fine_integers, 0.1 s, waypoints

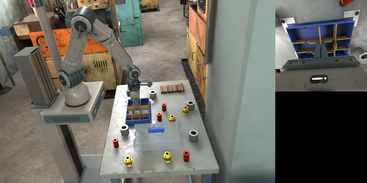R 415 -32 52, 0 0 -100, 6 -100 0, 2. Base. Camera 598 -1079 796, -14 84 -52, 99 9 -11
41496,-3178,5189,-31381,-949,-22,199,0,0,0

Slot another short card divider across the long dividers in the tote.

41539,-3154,4069,-31381,-944,-39,0,-18,-1,-5
